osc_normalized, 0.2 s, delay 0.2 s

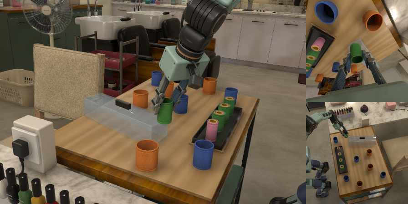R 513 214 143, 39 -25 -89, 55 83 0, 39. Base. Camera 231 885 443, 40 -84 -37, -90 -44 4

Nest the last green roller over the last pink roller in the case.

[-0.183, -0.194, -0.005, -0.010, 0.001, -0.216, 0.57, 0.000, 0.000, 0.000]
